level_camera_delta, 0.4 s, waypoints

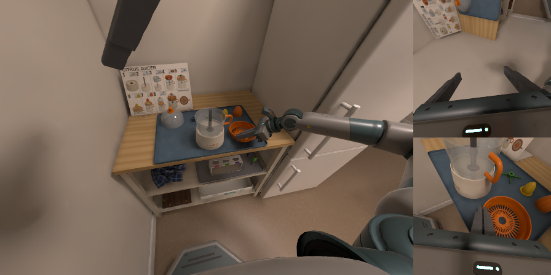R 169 516 512, -64 70 33, 46 0 89, 2. L -137 19 254, -69 68 24, 26 54 -80, 128. Base. Head -12 45. Camera 569, 0 71 70, 100 0 0

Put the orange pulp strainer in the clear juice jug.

R518338505509508495498 L500500499 B500500500
